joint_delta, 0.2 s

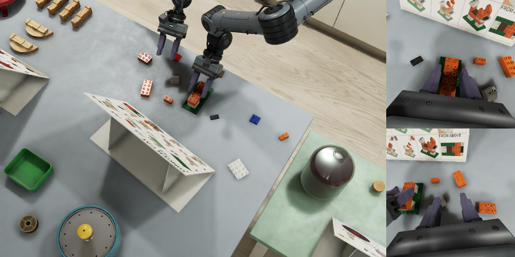R joints 35 63 -58 138 -47 -60 -66, 433 -197 107, 69 12 -71, 17 -99 0, 42. L joints 96 -9 -125 101 -72 -42 27, 477 -32 56, 69 2 -72, 3 -100 0, 42. Torso joints 491. Camera 1224 421 1484, -38 -24 -89, -54 84 0

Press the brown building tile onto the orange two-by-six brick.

R427477586500473492480500 L500500500500500500500500
